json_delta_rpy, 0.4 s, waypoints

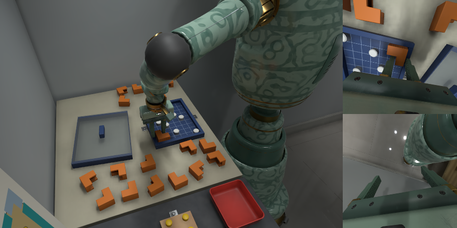R 131 -283 696, -26 4 -96, 3 100 3, 110. L 247 418 785, -1 -1 -100, 53 85 -1, 30. Base. Camera -202 898 1410, 48 -60 -64, -78 -63 0

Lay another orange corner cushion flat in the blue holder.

{"right": {"position": {"x": 0.1, "y": 0.1, "z": 0.2}}, "left": {"position": {"x": 0.3, "y": 0.1, "z": 15.2}, "rotation": {"roll": 0.0, "pitch": -0.1, "yaw": 0.0}, "grip": 0.33}}
